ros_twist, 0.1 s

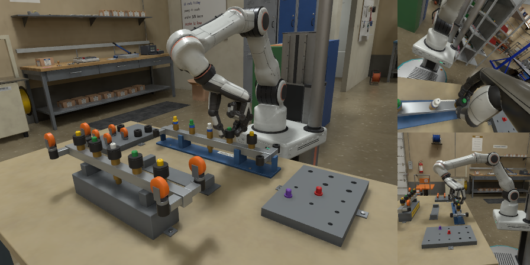R 508 197 107, -1 0 -100, -95 31 1, 26, tips 21 44 176, 33 91 178, 9 91 177, -14 60 80, -31 60 72. Base. Camera 1085 815 402, -56 -76 -33, -79 61 -5

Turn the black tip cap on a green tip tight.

twist: {linear: {x: 0.000, y: 0.000, z: 0.000}, angular: {x: 0.01, y: 0.08, z: 1.07}}
gripper: {position: 0.029}
thumb: {thumb_x: 0.001, thumb_y: -0.016, thumb_z: 0.001}
index: {index_x: 0.000, index_y: 0.000, index_z: 0.000}
middle: {middle_x: 0.000, middle_y: 0.000, middle_z: 0.000}
ring: {ring_x: 0.000, ring_y: 0.000, ring_z: 0.000}
little: {little_x: 0.000, little_y: 0.000, little_z: 0.000}
cmd_vel: {linear: {x: 0.000, y: 0.000}, angular: {z: 0.00}}
